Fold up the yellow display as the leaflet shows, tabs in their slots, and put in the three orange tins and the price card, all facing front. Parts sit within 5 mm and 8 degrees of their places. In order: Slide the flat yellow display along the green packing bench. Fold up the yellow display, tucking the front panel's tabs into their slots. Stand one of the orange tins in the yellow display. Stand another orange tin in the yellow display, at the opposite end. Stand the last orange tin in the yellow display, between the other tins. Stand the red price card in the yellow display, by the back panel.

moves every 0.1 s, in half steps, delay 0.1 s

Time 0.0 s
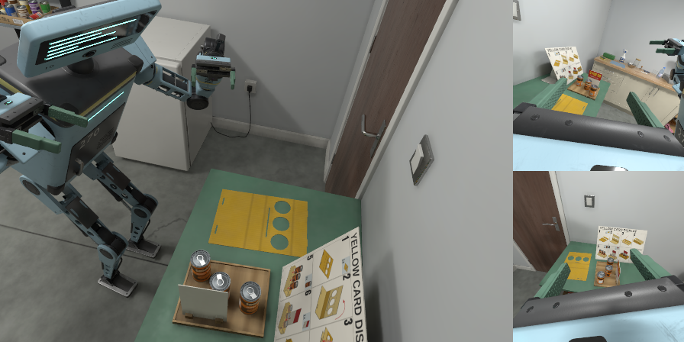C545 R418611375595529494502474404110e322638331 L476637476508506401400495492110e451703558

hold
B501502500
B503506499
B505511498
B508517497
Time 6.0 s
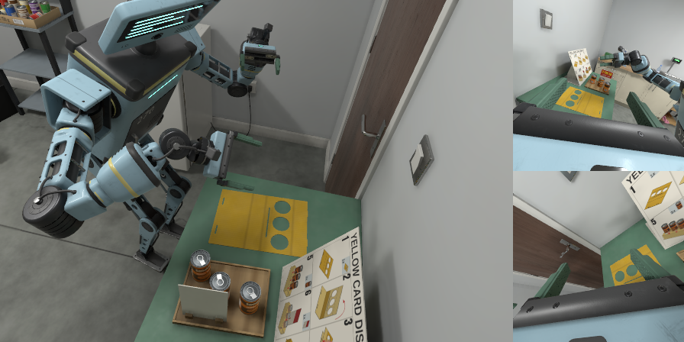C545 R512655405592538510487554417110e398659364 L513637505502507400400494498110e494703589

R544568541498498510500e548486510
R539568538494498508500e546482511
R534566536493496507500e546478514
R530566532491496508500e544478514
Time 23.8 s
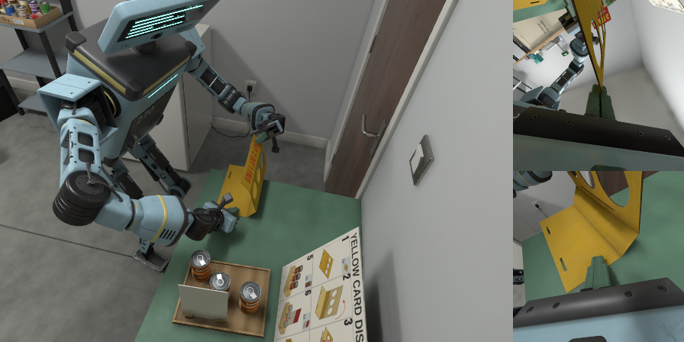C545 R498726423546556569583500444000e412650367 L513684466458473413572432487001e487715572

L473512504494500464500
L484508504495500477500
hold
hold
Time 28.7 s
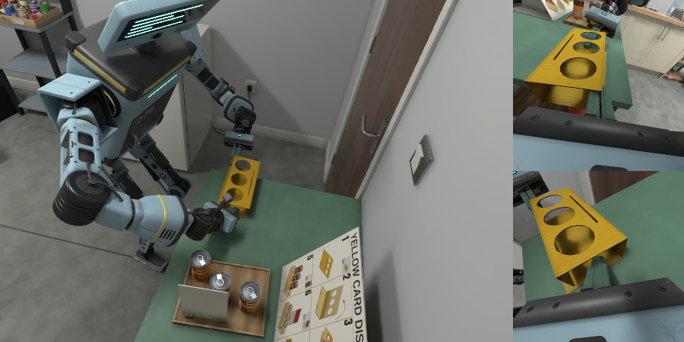C545 R498726423546556569583500444000e413650367 L495719469483538409402500518001e476717589

L494512500
L496506498
L496502498
L494500500
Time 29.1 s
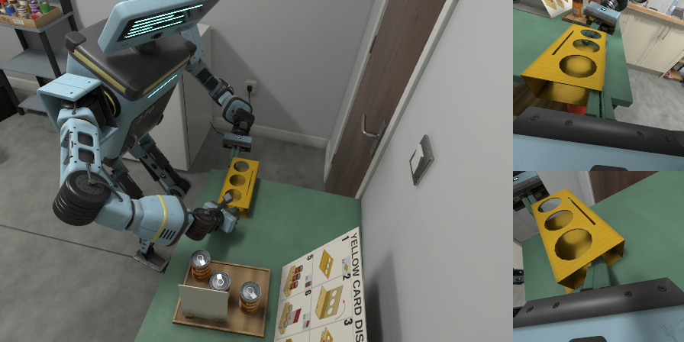C545 R498726423546556569583500444000e413650367 L494721469484538409402500518001e475718590

L492502500
hold
L496508498
L499512499
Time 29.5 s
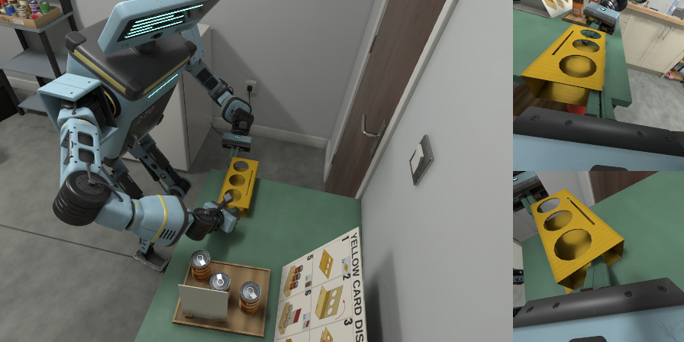C545 R498726423546556569583500444000e413650367 L493721470484538409401500517001e474718590

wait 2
L499508499
L499502499
L499496499
L499492499
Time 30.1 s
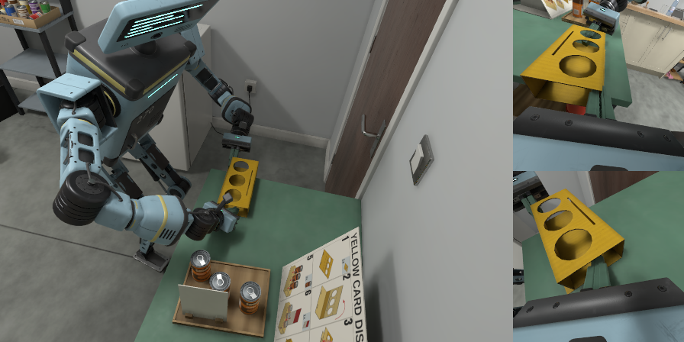C545 R498726423546556569583500444000e413650367 L493721470484537409402500517001e474718590

hold
L500492500
hold
hold
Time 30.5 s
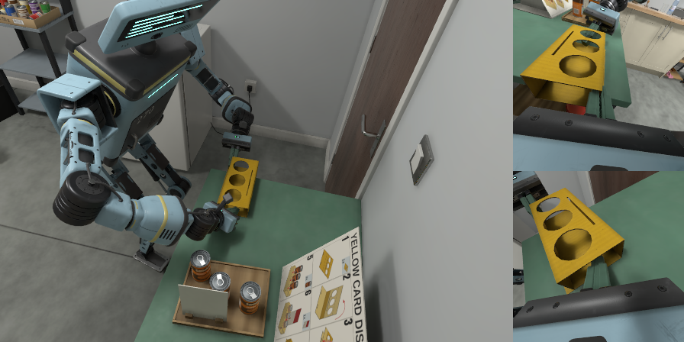C545 R498726423546556569583500444000e412650367 L493720469484538409402500517001e475718590

hold
L499498499
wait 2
R495488486499498501500
R494466470499496501500e476486492
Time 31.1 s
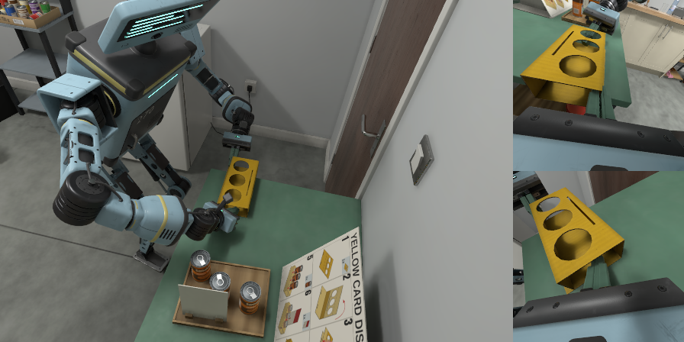C545 R498726423546557569583500445000e413650367 L493720470484538409402500518001e475718590

R494440453e458486488
R490428440e452480488
R488420432e451482489
R486422430 L499500496
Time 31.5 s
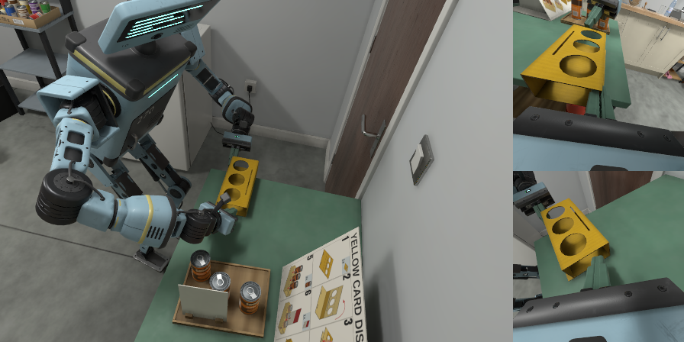C545 R496713411545557569584500446000e405646365 L493720469483537409402500518001e475718590

R486432433500504500500 L495500474
R484446440500508500508 L490500452
R481470449501516501500 L486500439
R478490454501524501520 L485502435
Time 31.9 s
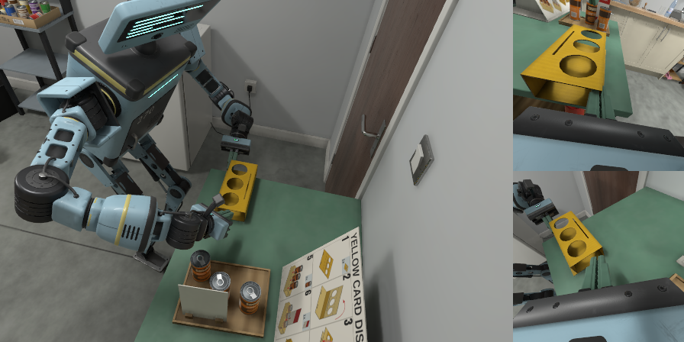C545 R493699397548558566581500442006e395643363 L492720462483537409402500519001e475720585

R474498453500532500500e434516494 L486500436
R472498447500536500519e425522497 L487500440
R469498444500538500500e426520504 L491506459
R469496444500538500520e429516507 L496510479500498500521
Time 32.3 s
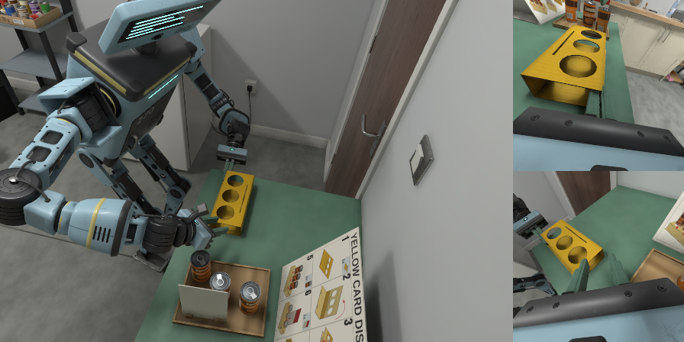C545 R488698386562558553565500424039e381645362 L489720449483537409402500519001e476723571

R470498446500538500500e433518508 L499510493
R469498444500538500518
R467498443500536500500
R467498443500536500506
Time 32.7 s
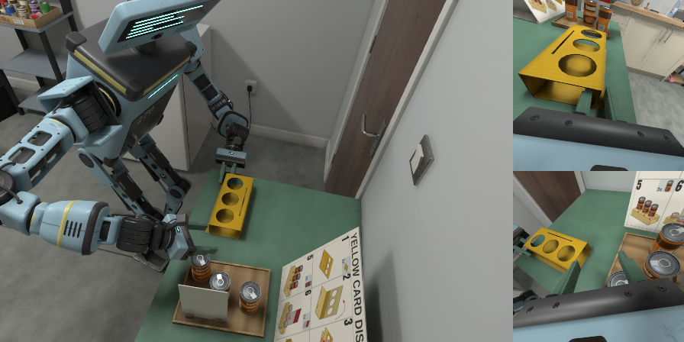C545 R481697374575557533541500409071e366649364 L488721447483537409402500518022e475723569

R469498447501536501500
R473498454500532500500
R484500471500520500500
L501498504
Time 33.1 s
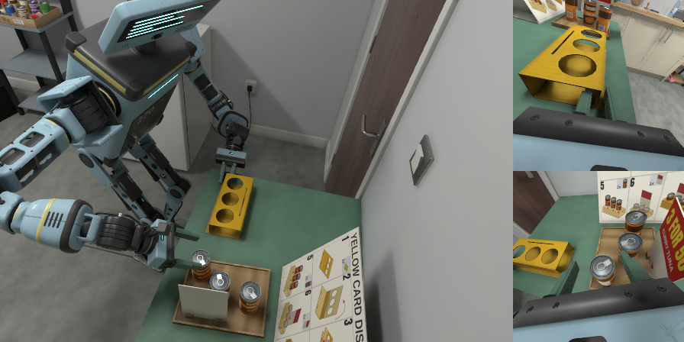C545 R475697364581557514517500402076e356654367 L488721447483537409402500518022e475723569

L506488524
L509474547500500500503
L511456561
L513442565501502501505
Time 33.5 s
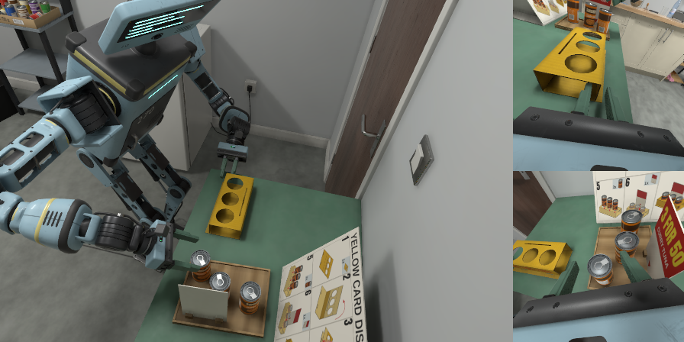C545 R475697363581557513516500401076e355654368 L490717454484537408402500518025e476722573

L511438558503500500500
L507442548
L503458538503498500500
L501478535506496500505
